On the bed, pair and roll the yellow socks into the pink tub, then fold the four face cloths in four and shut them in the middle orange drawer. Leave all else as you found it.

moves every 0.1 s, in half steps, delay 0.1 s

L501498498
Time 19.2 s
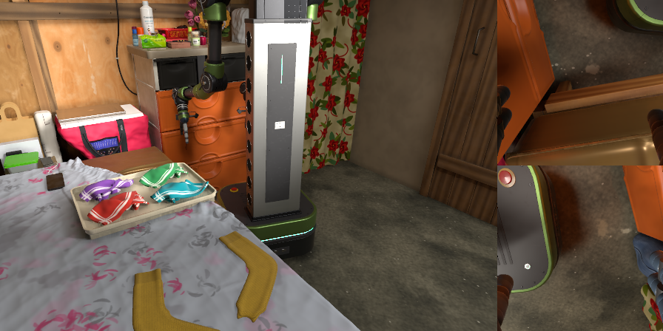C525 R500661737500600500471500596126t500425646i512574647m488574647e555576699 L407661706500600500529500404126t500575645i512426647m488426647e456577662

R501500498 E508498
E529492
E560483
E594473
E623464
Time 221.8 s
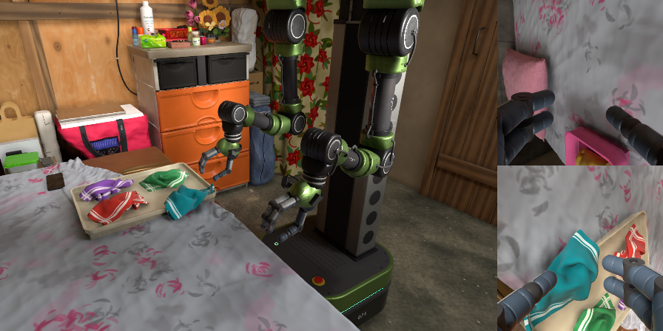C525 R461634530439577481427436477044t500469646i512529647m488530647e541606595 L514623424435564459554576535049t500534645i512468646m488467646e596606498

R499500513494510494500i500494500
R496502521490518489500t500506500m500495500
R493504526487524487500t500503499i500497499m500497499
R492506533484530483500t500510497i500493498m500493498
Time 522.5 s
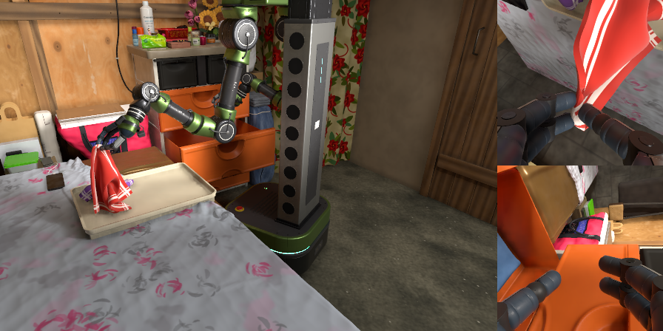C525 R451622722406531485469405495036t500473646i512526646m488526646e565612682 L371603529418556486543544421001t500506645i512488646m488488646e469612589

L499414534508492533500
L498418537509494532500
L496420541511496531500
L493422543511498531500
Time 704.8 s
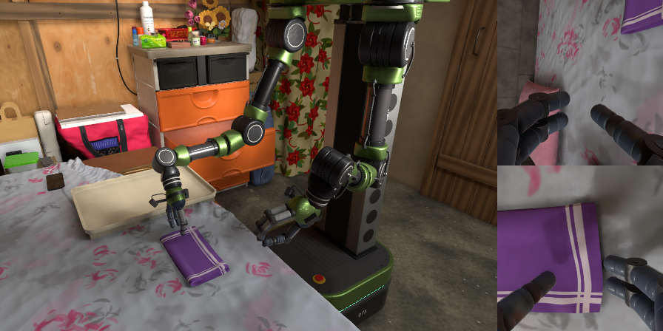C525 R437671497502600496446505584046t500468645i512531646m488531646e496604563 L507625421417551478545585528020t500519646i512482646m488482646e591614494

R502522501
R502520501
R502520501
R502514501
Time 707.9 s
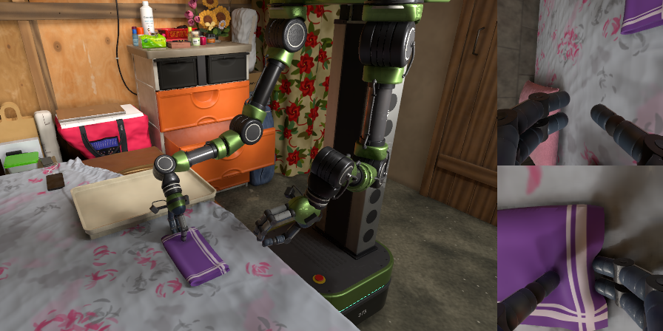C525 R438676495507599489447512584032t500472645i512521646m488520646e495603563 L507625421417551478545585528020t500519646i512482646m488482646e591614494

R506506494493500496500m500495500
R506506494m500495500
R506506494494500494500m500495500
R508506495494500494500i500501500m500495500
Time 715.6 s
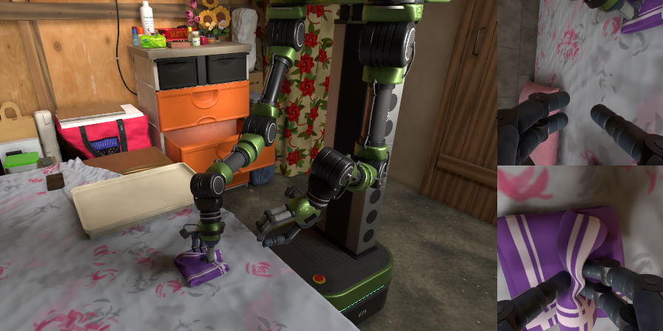C525 R461669459471593522454466582003t500484643i512507643m488502647e507596537 L507625421417551478545585528020t500519646i512482646m488482646e591614494

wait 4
R499500502
hold
hold
hold
R505500496497498498500t500521490i500491496m500477486
R510502492490498496500t500512495i500499499m500489492
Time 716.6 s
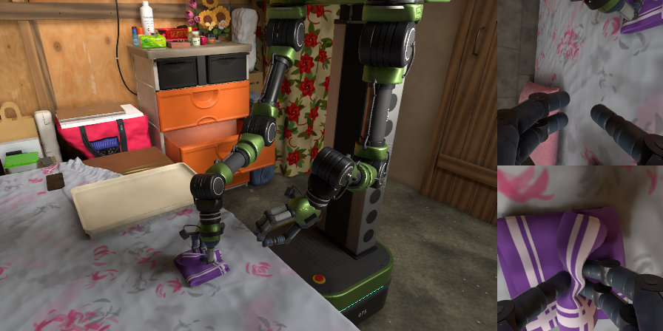C525 R461669458471593522454467582003t500484643i512507643m488503647e507596537 L507625421417551478545585528020t500519646i512482646m488482646e591614494

R511502490485498493500t500494501i500516503m500514499
R511502490484498492500t500480503i500527504m500529500
R508498491483496490500t500477503i500528503m500527500
R505498491485496491500t500480502i500519501m500527499
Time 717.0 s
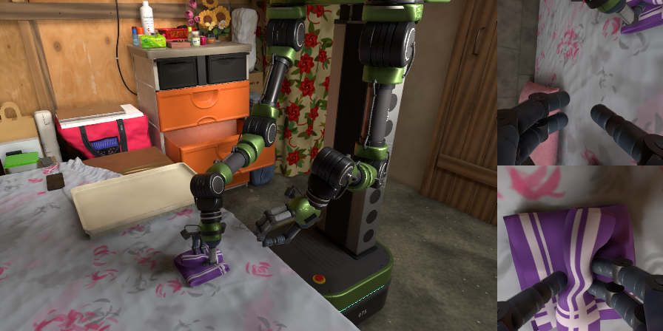C525 R462670456475596514451475584039t500470645i512528647m488524647e507598539 L507625421417551478545585528020t500519646i512482646m488482646e591614494

R506496494485496491500t500492500i500508500m500513499
R506496494485498491500t500499500
R506496494483498490500m500501500
R504494493483498490500
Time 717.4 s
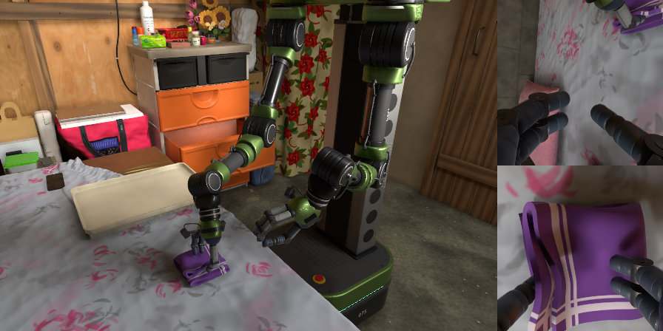C525 R463669455480598505449485585057t500462645i512536646m488536646e507599542 L507625421417551478545585528020t500519646i512482646m488482646e591614494

R503496495483498490500
R502494497485498491500
R504494498485498491500
R504492498485496491500
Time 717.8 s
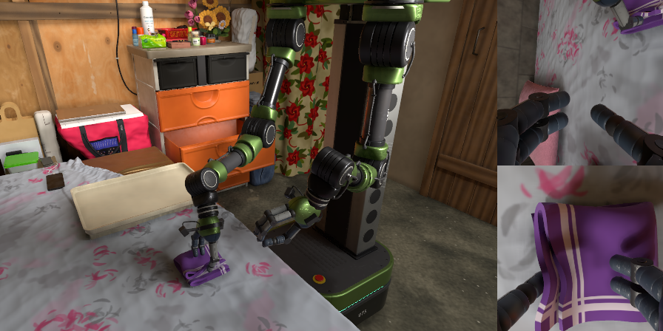C525 R464669454486599496447496585056t500463645i512536647m488536646e506600544 L507625421417551478545585528020t500519646i512482646m488482646e591614494

R504492498483496490500
R501490498483496490500
R501488498483498490500
R500486500485498491500
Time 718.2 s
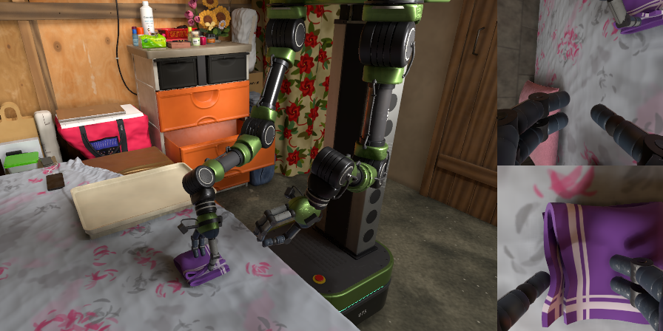C525 R464667453492599487446506584056t500463645i512536647m488536646e506602547 L507625421417551478545585528020t500519646i512482646m488482646e591614494

R502486501485498491500
R502484501485498491500
R500480504488498493500
R498474508491498495500
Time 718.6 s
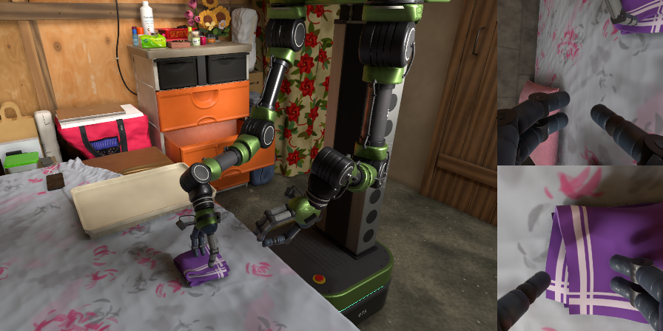C525 R465665453497598479445516582056t500463645i512536647m488536646e506603550 L507625421417551478545585528020t500519646i512482646m488482646e591614494

R494464513496498495500
R490454517496500495500
R485448524495500492500
R481446531495500492500
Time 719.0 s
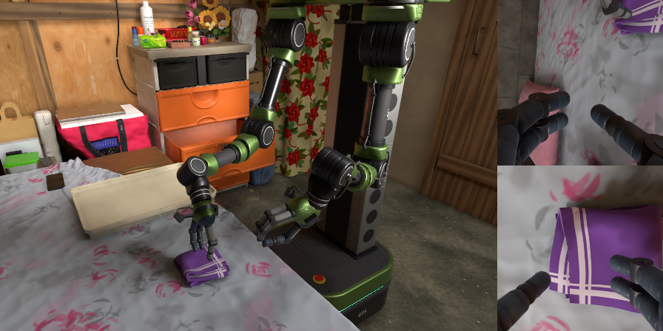C525 R463659455500597476446520582056t500463645i512536647m488536646e505604552 L507625421417551478545585528020t500519646i512482646m488482646e591614494

R476448539495498490500
R472454546494498487500
R469464551492498486500
R467470555492498486500
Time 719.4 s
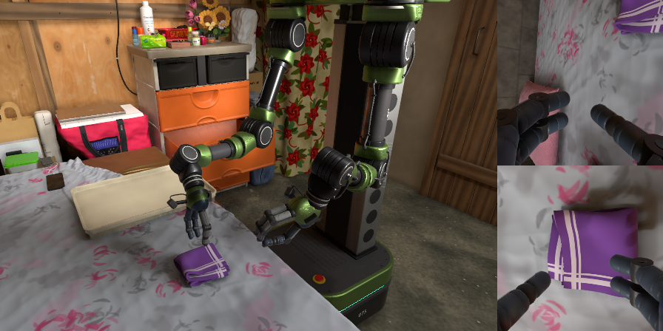C525 R459651461506596473446526580056t500463645i512536647m488536646e503604555 L507625421417551478545585528020t500519646i512482646m488482646e591614494

R465478556494500487500
R468482553496500488500
R472490546497500489500
R480494537
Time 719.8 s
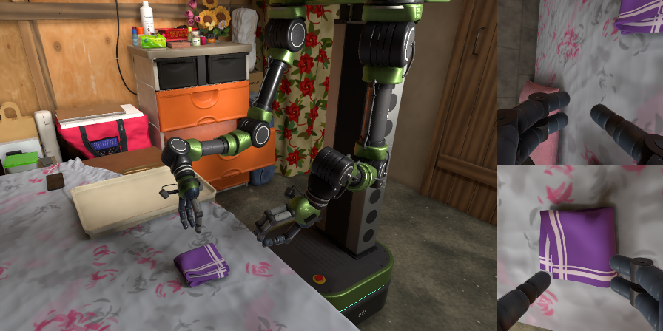C525 R454648470513595470448532579056t500463645i512536647m488536646e501605559 L507625421417551478545585528020t500519646i512482646m488482646e591614494

R488498523499498494500
hold
hold
hold
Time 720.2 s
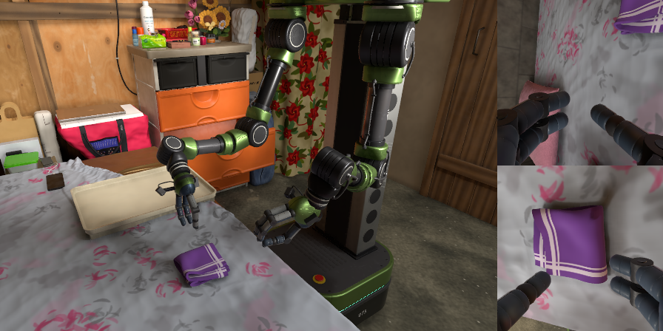C525 R452648472516594470448534579056t500463645i512536647m488536646e500605560 L507625421417551478545585528020t500519646i512482646m488482646e591614494

hold
R500506500t500505500i500495500m500495500
R503516499498502499500
R504530498495502497500t500505500i500495500
R504542498494500494500i500498500m500499500
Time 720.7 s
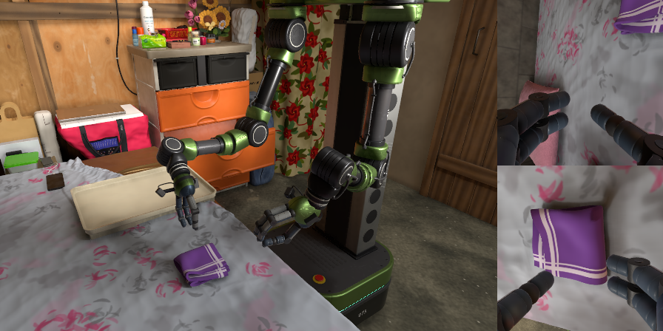C525 R452650472516594469449535579048t500467645i512532647m488532646e500605560 L507625421417551478545585528020t500519646i512482646m488482646e591614494

R504548498494500494500t500509498i500493499m500493499
R505552496494500494500t500503500i500498500m500498500
R507552497494500494500t500508498i500493499m500493499
R507552497494500494500t500496501i500502501m500501501
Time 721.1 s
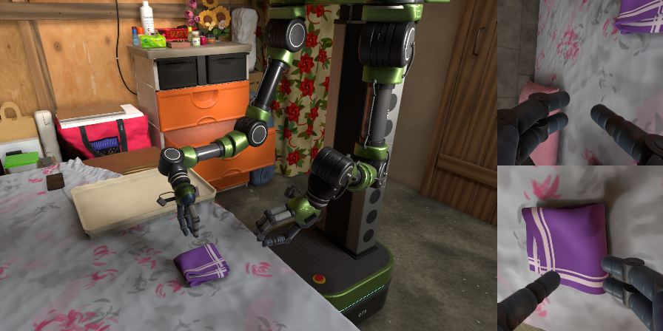C525 R453659471520592466450539577039t500473645i512528646m488529646e499604560 L507625421417551478545585528020t500519646i512482646m488482646e591614494

R506544499496500495500
R504536498496500495500t500495501
R503530499
R503528499
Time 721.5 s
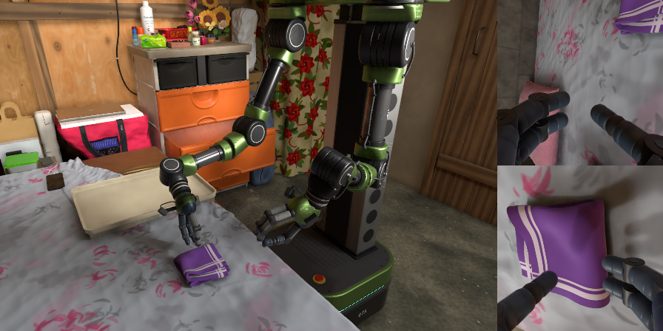C525 R454665471522591464451542576043t500469645i512530647m488529647e497603559 L507625421417551478545585528020t500519646i512482646m488482646e591614494

R502528501
R500528500
R500530500
R499528502
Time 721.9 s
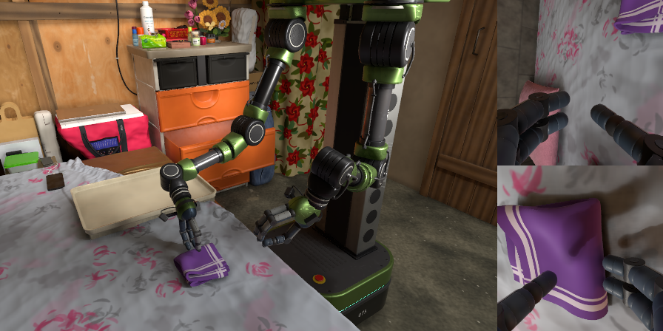C525 R454670471522590464451543576043t500469645i512530647m488529647e496602558 L507625421417551478545585528020t500519646i512482646m488482646e591614494

R501520503
hold
R502502501
hold
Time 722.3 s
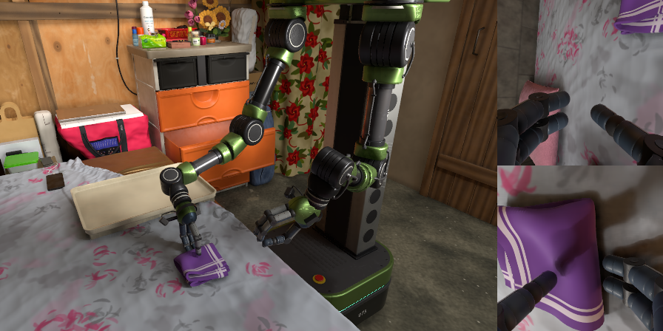C525 R454673471522591464451543576043t500469645i512530647m488529647e495602557 L507625421417551478545585528020t500519646i512482646m488482646e591614494

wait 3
R500500500
R501502498
R501504498
R503506499
R503506499
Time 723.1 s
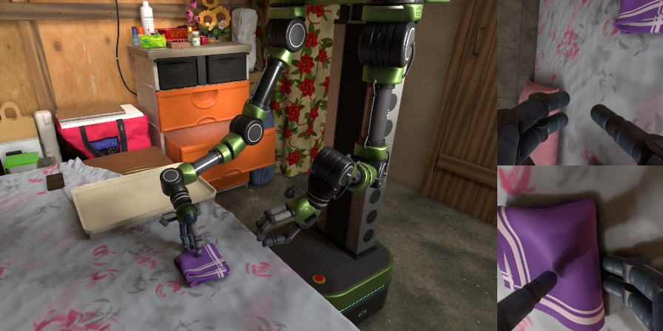C525 R454673470522591464451543576043t500469645i512530647m488529647e495602557 L507625421417551478545585528020t500519646i512482646m488482646e591614494

R503506499
Ri500501500m500501500
hold
Rm500502500
Ri500502500
hold
Ri500503501m500503501
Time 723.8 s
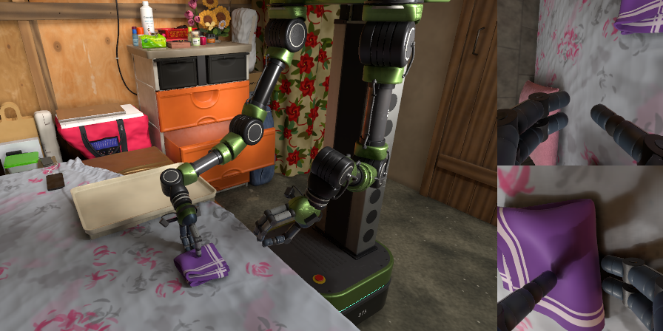C525 R454674470522591464451542577042t500469645i512529646m488529646e495602556 L507625421417551478545585528020t500519646i512482646m488482646e591614494

R503504499498500499500t500505500i500497501m500497501
R504504498495500497500
R504504498494500494500i500496501m500496501
R506502499493500493500t500505500i500496500m500496500
R506502499490500494500t500505500i500496500m500496500
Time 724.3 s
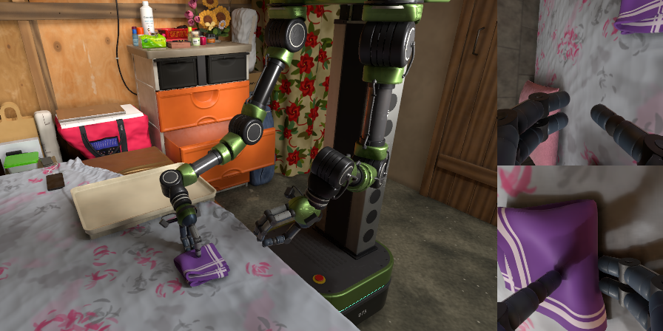C525 R454674470524589462452545576033t500474645i512524646m488524646e494601556 L507625421417551478545585528020t500519646i512482646m488482646e591614494

R506504499490500494500i500495500m500495500
R504502498490500494500t500505500
R505502496491500495500t500505500i500496500m500496500
R505502496491500495500t500505500i500496500m500496500
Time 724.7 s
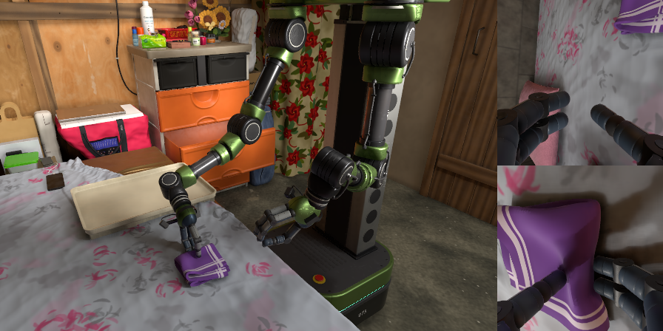C525 R455674469527586457454550573022t500480645i512519646m488519646e493600556 L507625421417551478545585528020t500519646i512482646m488482646e591614494

R505502496491500495500t500505500i500496500m500496500
R504502498491500495500t500505500i500496501m500496501
R504502498491500495500t500505500i500496501m500496501
R504502498491500495500t500506499i500496500m500496500
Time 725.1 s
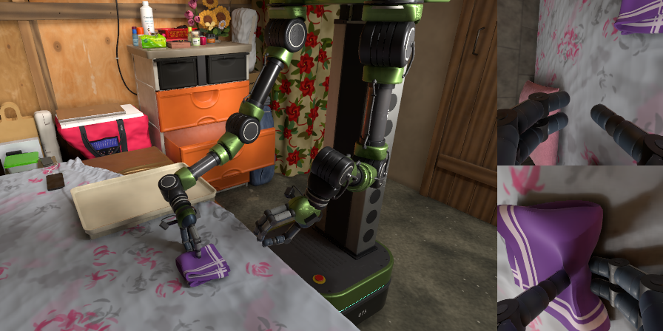C525 R455675468529584454456555571014t500484646i512515647m488515647e491599555 L507625421417551478545585528020t500519646i512482646m488482646e591614494

R504504498491500495500t500506500i500495500m500494500
R504504498490500494500t500504500i500494500m500494500
R504504498490500494500t500501499
Ri500494500m500493500
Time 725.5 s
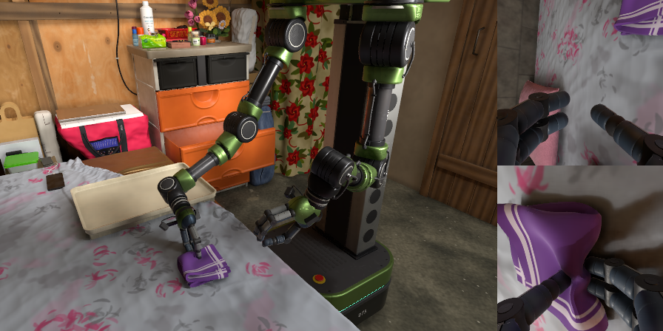C525 R456675468532580449457560568010t500484647i512512647m488512647e489598554 L507625421417551478545585528020t500519646i512482646m488482646e591614494

Ri500493499m500493499
Ri500493499m500493499
Rt500503499i500493499m500492499
Ri500493499
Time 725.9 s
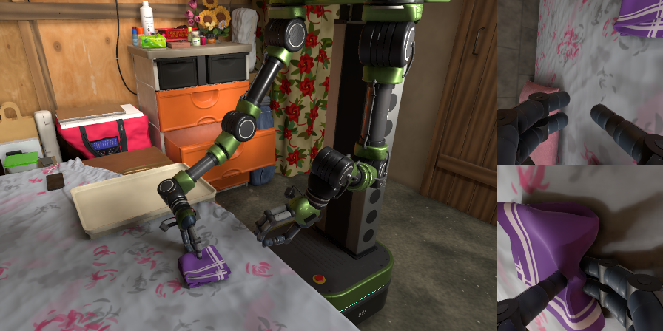C525 R456675468533579448458561567009t500481647i512507648m488507648e488597554 L507625421417551478545585528020t500519646i512482646m488482646e591614494

Rt500503499i500493499m500493499
Rt500510497i500493497m500493497
Rt500521491i500486492m500485492
Rt500531484i500479487m500478487
Rt500532483i500477487m500477487
Rm500478487
Ri500478488
R500496500t500528486i500482490m500481489
R502494497t500515493i500495495m500496495
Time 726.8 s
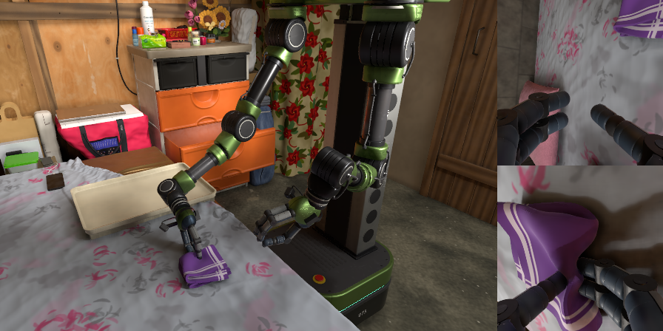C525 R456675467533579448458561567004t500483646i512504646m488503647e488597553 L507625421417551478545585528020t500519646i512482646m488482646e591614494

R505494496t500500498i500511499m500512499
R505492496t500495500i500516500m500517500
R505492496t500493501i500516501m500517501
R503492495t500493502i500514501m500513501
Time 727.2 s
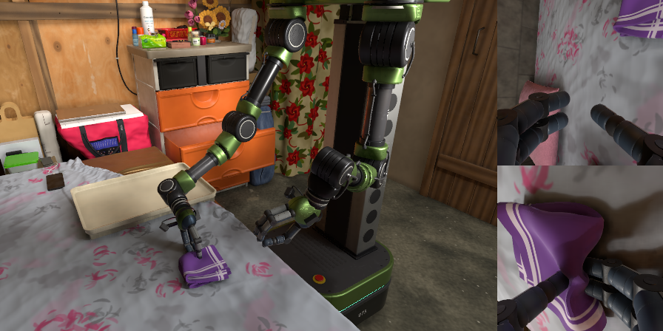C525 R456675467533579448458561567017t500481645i512515646m488515646e489598554 L507625421417551478545585528020t500519646i512482646m488482646e591614494

R506494494t500497500i500507500m500506500
R506494494i500505501m500504501
Rt500501500
Rt500501500
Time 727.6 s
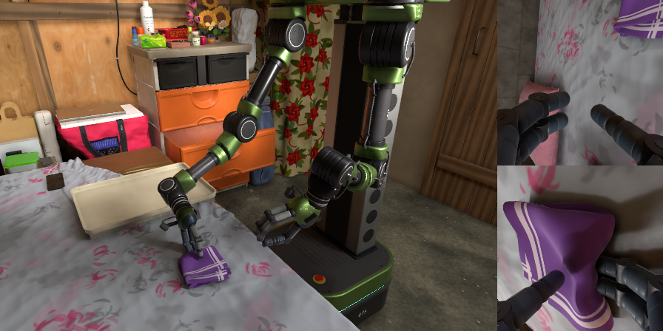C525 R457673466533579448458561567029t500477645i512523646m488523646e490598554 L507625421417551478545585528020t500519646i512482646m488482646e591614494

Ri500501501m500501500
hold
Ri500500501m500500499
Rm500499500
Ri500499500
Rm500498500
Rt500504500i500495500m500496500
R503500499t500505500i500494500m500495500
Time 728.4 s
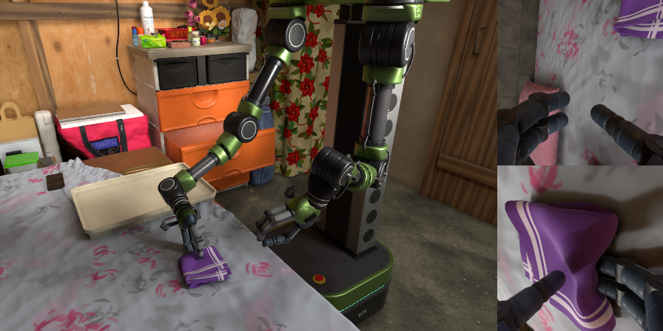C525 R457673466533579448458561567028t500477645i512522647m488522647e490598554 L507625421417551478545585528020t500519646i512482646m488482646e591614494

R505500496498500499500t500505500m500495500
R505502496t500505500i500494500m500495500
R505502496t500505500i500494500m500495500
R505504496t500505500i500494500m500495500
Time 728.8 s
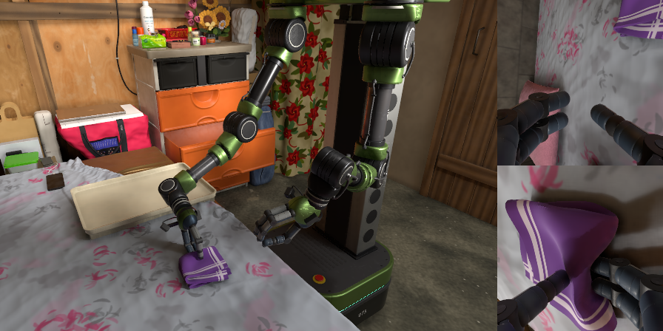C525 R458674465533578448458562566016t500483646i512516647m488517647e490597553 L507625421417551478545585528020t500519646i512482646m488482646e591614494

R505504496t500505500i500493499m500495500
R505504496t500506500i500493499m500495500
R505504496t500506499i500493499m500494499
Rt500502499i500493499m500494499
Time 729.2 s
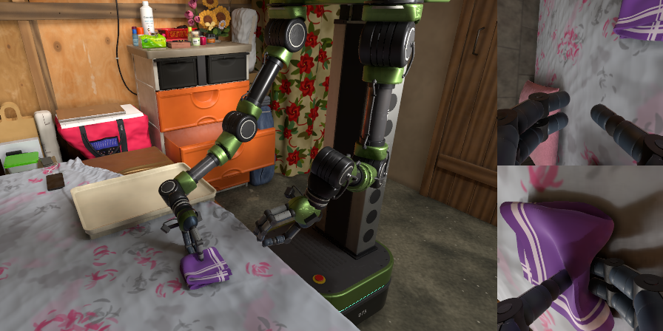C525 R458675464533578448458562566010t500486647i512512648m488514647e489597552 L507625421417551478545585528020t500519646i512482646m488482646e591614494

Ri500498499m500493500
hold
Rm500493499
Rm500492499
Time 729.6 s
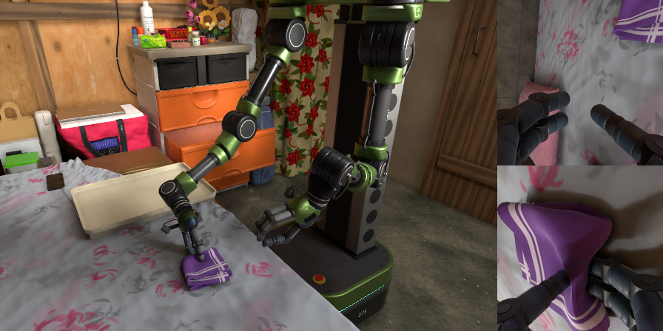C525 R458675464533578448458562566010t500484647i512511647m488510648e489596552 L507625421417551478545585528020t500519646i512482646m488482646e591614494

Rm500491499
Rt500508497i500495498m500493497
Rt500520491i500486494m500485492
Rt500529484i500479490m500478487
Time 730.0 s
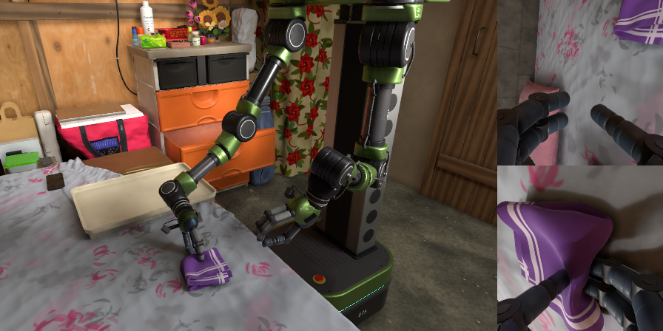C525 R458675464533578448458562566008t500484647i512511647m488507648e489596552 L507625421417551478545585528020t500519646i512482646m488482646e591614494

Rt500531483i500477489m500476487
hold
R502498501
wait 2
R506490499499502502500
